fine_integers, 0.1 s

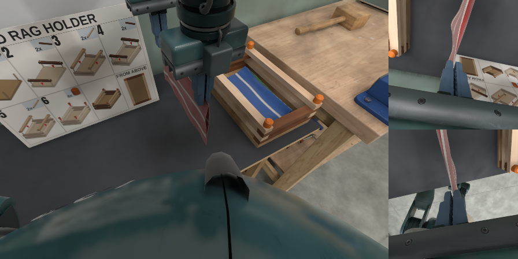R 349 24 257, -1 0 -100, 57 -82 0, 2. L 525 138 255, -1 0 -100, -57 82 0, 2. Base. Head 7 55. Camera 101 8 501, 58 7 -81, 12 -99 0
34861,2371,25677,29978,9310,-116,223,52455,13753,25524,9325,-29923,-7,230,0,0,0,1188,9512

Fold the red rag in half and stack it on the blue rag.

34854,2382,25677,29977,9305,-128,0,52473,13780,25519,9329,-29928,-7,0,2590,-3119,-14,1171,9505
